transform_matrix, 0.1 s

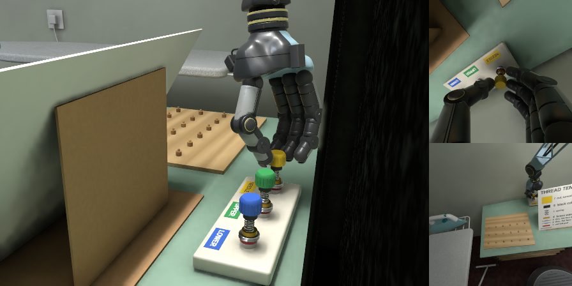R 802 40 855, 15 -15 -98, 68 73 0, 23, tips 0 -24 175, 30 19 177, 0 22 178, -30 20 177. Camera 843 -566 1077, -21 92 -34, 97 23 2
matrix: -0.715 0.682 0.152 0.802 0.666 0.731 -0.148 0.040 -0.212 -0.005 -0.977 0.855; gripper: 0.023; thumb: 0.000 -0.024 0.175; index: 0.030 0.019 0.177; middle: 0.000 0.022 0.178; ring: -0.030 0.020 0.177

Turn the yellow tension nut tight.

matrix: -0.718 0.679 0.151 0.802 0.663 0.734 -0.150 0.041 -0.213 -0.007 -0.977 0.854; gripper: 0.008; thumb: 0.000 -0.022 0.174; middle: 0.000 0.020 0.177
